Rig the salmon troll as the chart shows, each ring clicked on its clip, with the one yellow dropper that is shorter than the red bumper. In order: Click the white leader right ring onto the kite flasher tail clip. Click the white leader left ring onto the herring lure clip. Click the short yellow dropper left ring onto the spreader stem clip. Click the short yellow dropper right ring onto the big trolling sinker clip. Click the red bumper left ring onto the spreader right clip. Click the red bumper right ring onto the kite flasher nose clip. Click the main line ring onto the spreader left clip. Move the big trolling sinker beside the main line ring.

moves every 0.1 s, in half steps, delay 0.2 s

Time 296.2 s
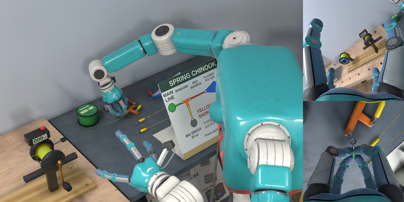C534 R457801667539592499562472427008t500491621i512500622m500512622r489500622e503725679 L473705486436507577576495564126t500573623i573500623m500427623r427500623e552754428

R502510501
R502508501
R500510500
R500510500
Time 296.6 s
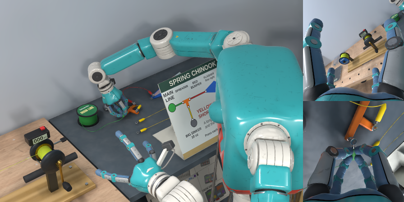C534 R457804669543590499561470427008t500491621i512500622m500512622r489500622e502728677 L473705486436507577576495564126t500573623i573500623m500427623r427500623e552754428

R501506498
Rt500516489i477500483m500476482r525500481
Rm500476483
Rt500519487i474500481m500473480r528500478
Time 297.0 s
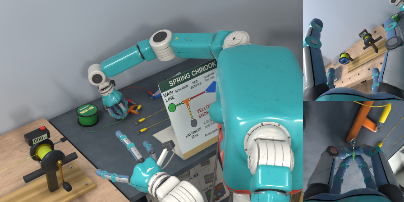C534 R457806669543590499561470427008t500490622i512500622m500512622r489500622e501729675 L473705486436507577576495564126t500573623i573500623m500427623r427500623e552754428

R502500501498500499500t500523482i468500472m500467471r534500469
R502504501490500500500t500524481i466500470m500466469r535500467
R502510504484500502500
R502514504482500502500
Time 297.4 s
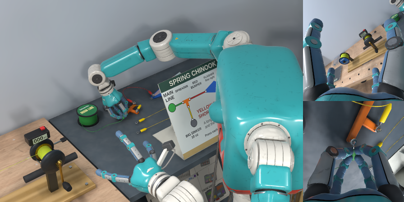C534 R457806669543590498561470427007t500491621i512500621m500512622r489500622e501729675 L473705486436506577576495564126t500573623i573500623m500427623r427500623e552754428

R502516504482500502500
R502520504482500502500
R502522504484500502500
R503520502489500502500
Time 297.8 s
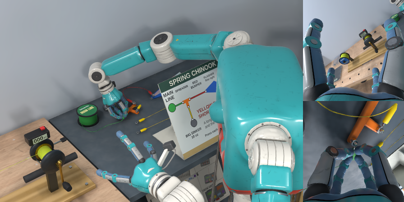C534 R457806669543590488561462431006t500492620i511500621m500512622r489500622e502731675 L473705486436506577576495564126t500573623i573500623m500427623r427500623e552754428

R503522502492498502500
hold
R502520501497500501500
R503514499507500500500
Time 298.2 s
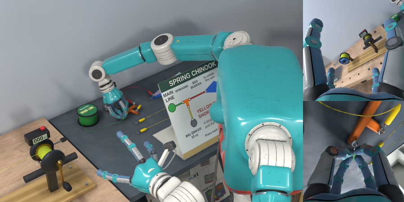C534 R457806669542589481561457434006t500493620i512500620m500512622r489500622e502733674 L473705486436506577576495564126t500573623i573500623m500427623r427500623e552754428

R504508498517498500500e502486511
R504498498519498501500
R504488498514500500500
R503488499
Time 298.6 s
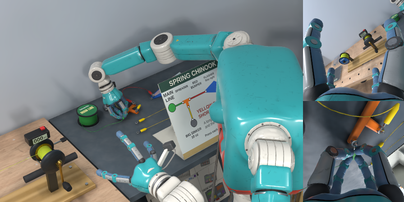C534 R457807669542590487561461431006t500492620i511500621m500512622r489500622e502731675 L473705486436506577576495564126t500573623i573500623m500427623r427500623e552754427

Rt500518488i472500478m500471477r530500476
Rt500516490i475500482m500474481r526500480
R501496498
hold
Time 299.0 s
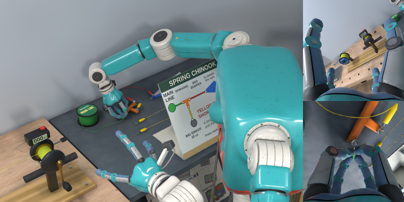C534 R457805669542590493561466429006t500492620i511500621m500512622r489500622e502729676 L473705486436507577576495564126t500573623i573500623m500427623r427500623e552754427

hold
hold
hold
R497498498m500475483r525500482
R493498493
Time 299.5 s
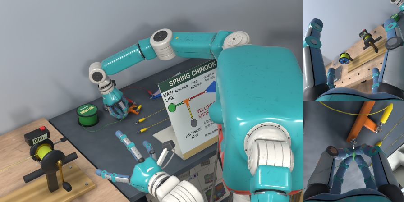C534 R457805669542590493561466429007t500491621i512500622m500512622r489500622e502729677 L473705486436507577576495564126t500573623i573500623m500427623r427500623e552754427

R488498489t500516490i476500483m500477484r524500483
R488500489
R490502491r523499484
R494504494t500512492i482500488m500483489r518500488
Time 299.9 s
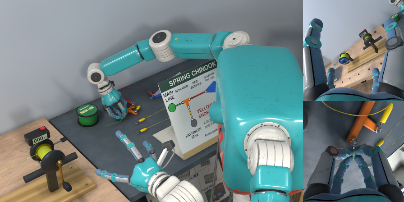C534 R456805667542590493561466429007t500491621i512500622m500512622r489500622e500729674 L473705486436507577576495564126t500573623i573500623m500427623r427500623e552754427

Rt500504498i493500497m500494497r506500497
R500500500t500499500i501500500m500501500r499500500
R500500500500500500500t500498500i502500500m500502500r498500500
Rt500497500i503500500m500503500r497500500
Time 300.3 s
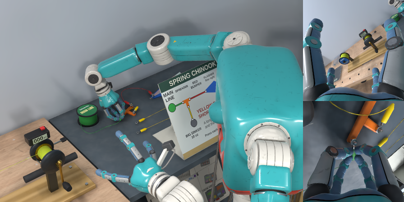C534 R454806666543590493561466429008t500491621i512500622m500512622r489500622e499731671 L473705486436507577576495564126t500573623i573500623m500427623r427500623e552754427

Rt500496500i504500500m500504500r496500500
Rt500494501i506500501m500506501r493500501
Rt500493501i507500501m500507501
Ri506500501m500504500
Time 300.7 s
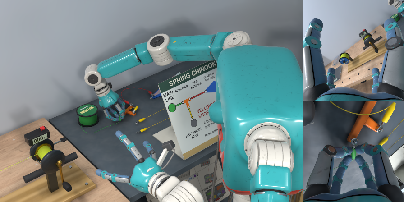C534 R454806666543590493561466429014t500487621i515500622m500515622r486500622e499731670 L473705486436507577576495564126t500573623i573500623m500427623r427500623e552754427

Rt500498501i501500501m500501500
hold
hold
R503496499
R502480501502502501500
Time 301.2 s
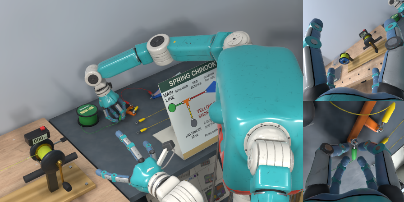C534 R454806666543590493561466429026t500481623i521500623m500520623r480500623e499731670 L473705486436507577576495564126t500573623i573500623m500427623r427500623e552754427

R501462503502504504500
R498452506508510517500
R498454511513518531500
R494460523516524544500
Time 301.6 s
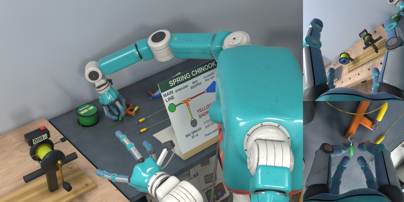C534 R454802666540591494561469427026t500481623i520500623m500520623r480500623e500728673 L473705486436507577576495564126t500573623i573500623m500427623r427500623e552754427

R491468530516526552500e562444576
R491476535515528553500t500499500e564454565
R489482538512532549500
R483484544503536524500
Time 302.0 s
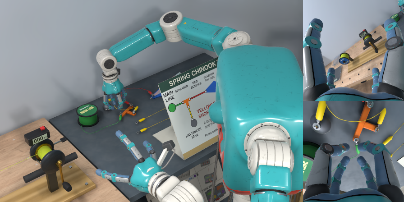C534 R451794672507600501552497415026t500481623i520500623m500520623r480500623e511717690 L473705486436506577576495564126t500573623i573500623m500427623r427500623e552754427

R475486551495540497500
R472488551491538484500
R476490549491534484500
R484496538494526494500
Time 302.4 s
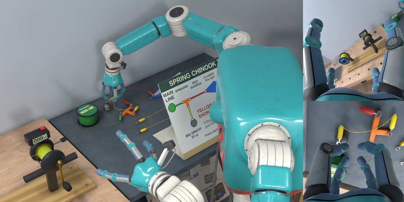C534 R446792682496600503527504404027t500480623i520500623m500520623r480500623e517714695 L473705486436507577576495564126t500573623i573500623m500427623r427500623e552754427

R492504526499516502500
R497504515501508503500
hold
hold
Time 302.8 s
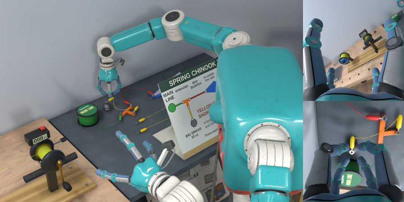C534 R443792689500600500510500401027t500480623i520500623m500520623r480500623e513717692 L473705486436507577576495564126t500573623i573500623m500427623r427500623e552754427

R501498498
R503500499
R501512498
R502526501
R502530501
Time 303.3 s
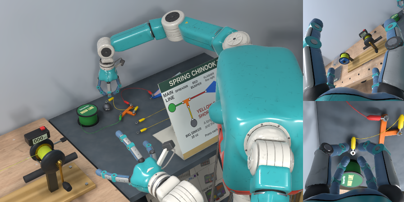C534 R443792689500600500510500400027t500480623i520500623m500520623r480500623e513717692 L473705486436507577576495564126t500573623i573500623m500427623r427500623e552754427

R502526501
R501520498
R501514498
R500506500
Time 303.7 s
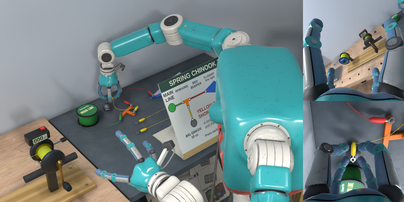C534 R443799689500600500510500401027t500480623i520500623m500520623r480500623e512720690 L473705486436507577576495564126t500573623i573500623m500427623r427500623e552754427

hold
hold
Rt500504500i495500500m500497500r505500500
Rt500505500m500496500r506500500
Rt500505500i494500499m500496500
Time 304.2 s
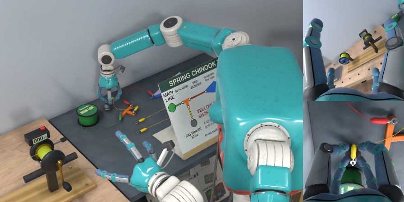C534 R443800689500600500510500400027t500480623i520500623m500520623r480500623e511722690 L473705486436507577576495564126t500573623i573500623m500427623r427500623e552754427

Rt500505500i494500499m500496500r506500499
Rt500505500i495500500m500496500r506500499
Rt500499500i500500499m500496500r501500499
Rt500499499i500500499m500495500
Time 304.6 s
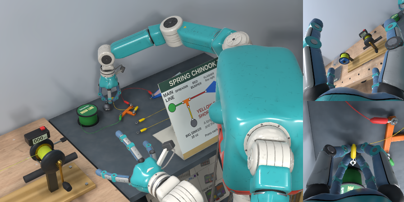C534 R443800689500600500510500400017t500485623i515500623m500516623r485500624e511722690 L473705486436507577576495564126t500573623i573500623m500427623r427500623e552754427

R503498499t500508496i489500495m500492496r511500495
Rt500520489i473500484m500478485r527500483
Rt500527482i465500473m500468473r536500471
Ri466500472m500468473r536500470
Ri467500473m500470475
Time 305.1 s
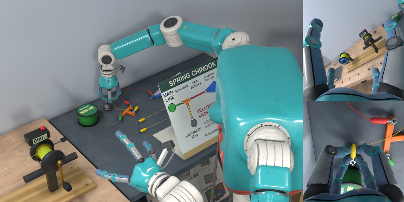C534 R443801689500600500510500401011t500488623i513500623m500511622r487500623e511722690 L473705486436507577576495564126t500573623i573500623m500427623r427500623e552754427

Rt500525482m500471476
hold
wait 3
R501494498
Ri467499474r535499471
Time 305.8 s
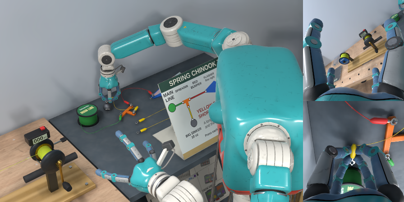C534 R443801689500600500510500401008t500488622i511500622m500509621r488500623e511722690 L473705486436507577576495564126t500573623i573500623m500427623r427500623e552754427

Ri467499474r535499471
Ri468499474m499472477r535499471
Ri468499474m499472477r535499470
R502492501i468498474m499472477r535499470
R503480499i468498474m499472477r535498470
R501466498i468498474m499472477r535498470
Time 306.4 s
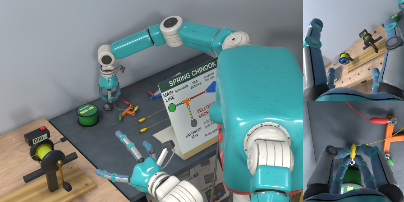C534 R443800689500600500510500401008t500488622i511500622m500509621r488500623e511722690 L473705486436507577576495564126t500573623i573500623m500427623r427500623e552754427

R500454493i468498474m499472477r535498470e503472507
R502450487t500528479i465498470m499469473r538498466e503466507
R501452477t500528478i464498469m499468471r539498464
R501458469i464498469m499468472r538498464
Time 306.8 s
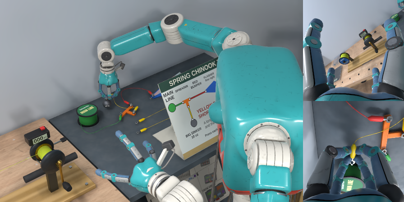C534 R443795689500600500510500400008t500488622i511500622m500509621r488500623e512718691 L473705486436507577576495564126t500573623i573500623m500427623r427500623e552754427

R504466462i465498469m499469472r538498465
R506472456i465498469m499469472r538498465
R511480455498500499500i465498469m499469472r538498465
R514486454i465498469m499469472r538498465
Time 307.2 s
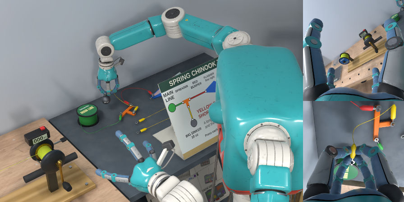C534 R443787683500600500510500401008t500488622i511500622m500509621r488500623e513713692 L473705486436507577576495564126t500573623i573500623m500427623r427500623e552754427

R519490455i465497469m499469472r538498464
R523492455i465497469m499469472r538498464
R527494456i465497469m499469472r538498464
R528496459i465497469m499469472r538497464
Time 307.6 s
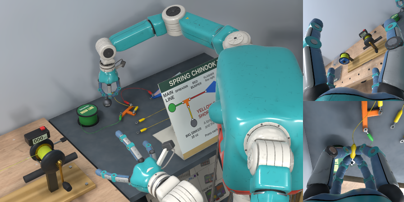C534 R446785673500600500510500401008t500488622i511500622m500509621r488500623e513711692 L473705486436507577576495564126t500573623i573500623m500427623r427500623e552754427

R530500460i465497470m499469473r538497465
R530506460i465497470m498469473r538497464
R526512462i465497470m498469473r538497464e497496501
R523518462i465497470m498469473r538497464
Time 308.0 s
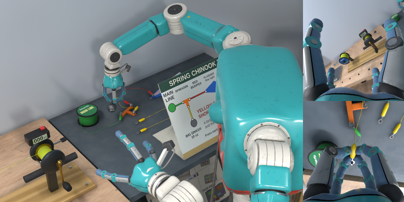C534 R451785664500600500510500401008t500488622i511500622m500509621r488500623e515710694 L473705486436507577576495564126t500573623i573500623m500427623r427500623e552754427

R519524465i465497470m498469473r538497464
R513532470i465497470m498469473r538497464
R506538480i465497470m498469473r538497464
R503540485i465497470m498469473r538497464
